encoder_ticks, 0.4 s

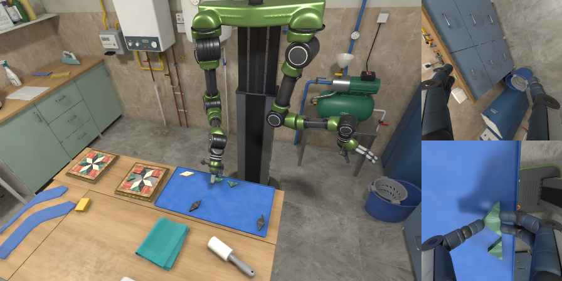R joints -23 -16 112 -18 -59 -151, 405 -114 871, 1 0 -100, -100 2 -1, 23, tips 0 -20 129, 12 20 131, -12 20 131. L joints 74 -18 124 -12 -100 -15, 156 585 952, 17 68 -71, -48 -58 -66, 126, tips 0 75 145, 12 -74 147, -12 -74 147. Torso joints 728. Base. Camera 1182 211 1874, -70 -30 -65, -32 94 -9
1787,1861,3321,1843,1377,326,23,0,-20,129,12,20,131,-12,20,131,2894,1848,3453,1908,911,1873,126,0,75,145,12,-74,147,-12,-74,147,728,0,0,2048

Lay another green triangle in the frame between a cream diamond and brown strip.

1855,1885,3350,1830,1315,345,8,0,-12,125,12,13,128,-12,13,128,2894,1848,3453,1908,911,1874,126,0,75,145,12,-74,147,-12,-74,147,728,0,0,2048
